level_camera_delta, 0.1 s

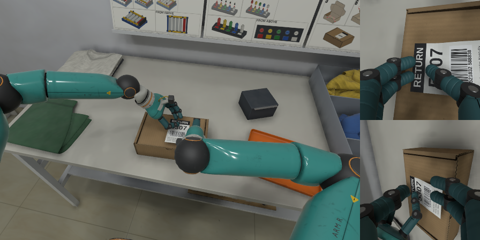R 46 524 385, 10 69 71, -9 72 -69, 27, tips 0 -23 146, 12 22 146, -12 21 147. L -16 581 503, 60 79 13, -12 25 -96, 13, tips 0 16 146, 12 -14 147, -12 -15 147. Base. Camera 1477, 0 76 65, 100 1 0

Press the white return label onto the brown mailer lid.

R550478508494493499508t500496500i500503500m500505500 L498492487500500501508t500508502i500499500m500500500 B500500500
